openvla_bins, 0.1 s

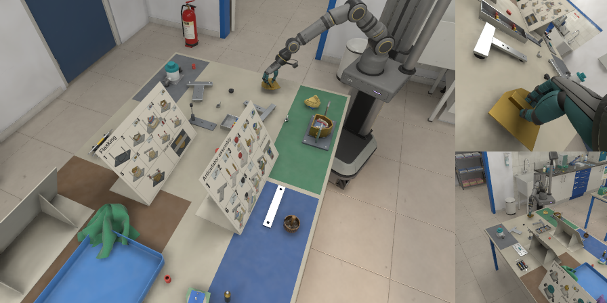R 227 -372 1585, 1 64 77, -95 24 -19, 11, tips 13 27 104, 18 50 106, 3 51 105. Base. Camera 1032, -1 -64 -77

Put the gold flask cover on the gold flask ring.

128 120 120 128 136 139 0 128 128 128 128 128 128 128 128 128 128 128 128
